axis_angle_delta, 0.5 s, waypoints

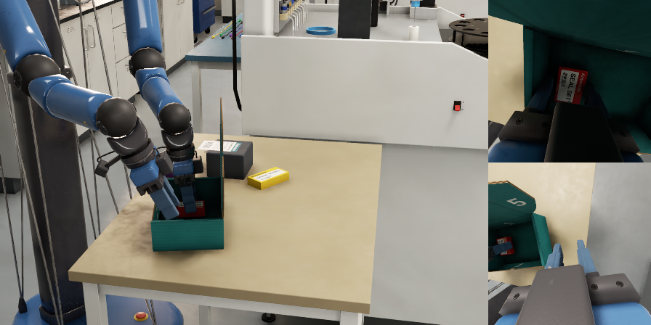R 665 -158 159, 17 39 -91, 74 -66 -14, 29. L 462 63 32, 9 10 -99, 75 -66 0, 58. Base. Camera 1661 -925 746, -66 65 -37, 70 71 -1

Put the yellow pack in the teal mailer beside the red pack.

right position: -0.1 0.0 0.0
left position: -3.2 3.5 10.7; rotation: 0.06 -0.29 0.96 4.9; gripper: 7.3
base: 0.0 -0.1 0.0
